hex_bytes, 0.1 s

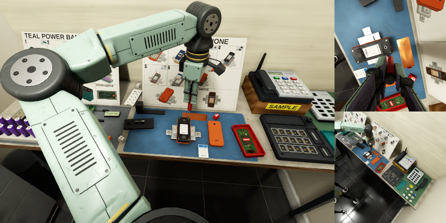R 84 371 440, 0 100 0, 37 0 93, 13. Base. Head 4 45. Camera 1320, 0 71 70, 100 0 0

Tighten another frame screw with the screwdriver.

8007F9802800804547FFF800800800800800
